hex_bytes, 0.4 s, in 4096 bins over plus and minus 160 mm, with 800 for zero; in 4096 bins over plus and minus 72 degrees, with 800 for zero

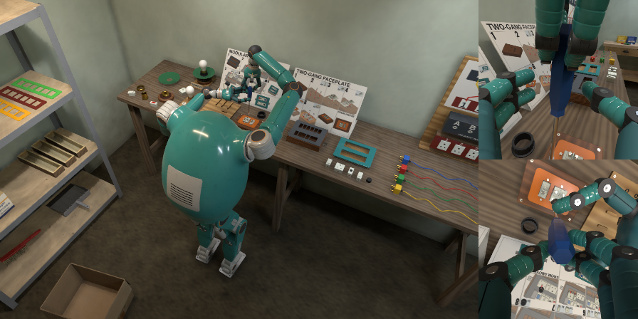R 59 1106 1553, -8 99 7, -100 -8 4, 9, tips 0 -14 144, 12 18 146, -12 7 145. L 48 1147 1553, 99 0 -11, -11 1 -99, 50, tips 0 34 145, 12 -33 147, -12 -33 146. Base. Camera 2171, 0 73 68, 100 0 0

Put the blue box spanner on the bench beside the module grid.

800800800800800800FFF800800800800800800800800800805807809800800800B708007978018008667FC800867802800800800
